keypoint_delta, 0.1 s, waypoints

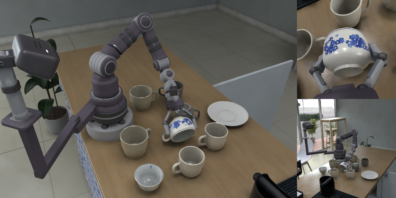R 103 593 651, 23 67 -71, -95 -1 -32, 82. Camera 654, 0 58 81, 100 1 0

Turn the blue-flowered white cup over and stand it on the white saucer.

R477525493544455518588456476
